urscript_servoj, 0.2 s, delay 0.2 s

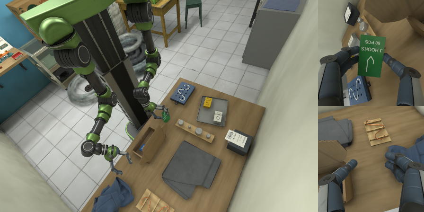R joints 54 -7 106 62 -103 31, 450 -424 953, 77 -2 -64, -3 -100 0, 60, tips 0 -39 145, 12 38 146, -12 38 146. L joints -59 -10 111 -16 -83 99, 390 -13 935, 76 34 -56, -30 -58 -76, 45, tips 0 31 145, 12 -31 146, -12 -31 146. Torso joints 719. Base. Camera 853 -338 1873, -48 31 -82, 72 68 -16
servoj([0.9428, -0.1283, 1.8452, 1.0764, -1.7979, 0.5391]) # right
rq_move(135) # right
set_thumb([0.000, -0.039, 0.145]) # right
set_index([0.012, 0.038, 0.146]) # right
set_middle([-0.012, 0.038, 0.146]) # right
servoj([-1.0284, -0.1820, 1.9449, -0.2771, -1.4521, 1.7241]) # left
rq_move(164) # left
set_thumb([0.000, 0.031, 0.145]) # left
set_index([0.012, -0.031, 0.146]) # left
set_middle([-0.012, -0.031, 0.146]) # left
set_torso([0.719])
set_base([0.000, 0.000, 0.0000])

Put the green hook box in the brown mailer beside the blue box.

rq_move(134) # right
servoj([-1.0378, 0.0293, 1.7935, -0.1116, -1.2991, 2.3135]) # left
rq_move(194) # left
set_thumb([0.000, 0.022, 0.143]) # left
set_index([0.012, -0.023, 0.145]) # left
set_middle([-0.012, -0.023, 0.145]) # left
set_base([0.000, 0.000, -0.0001])
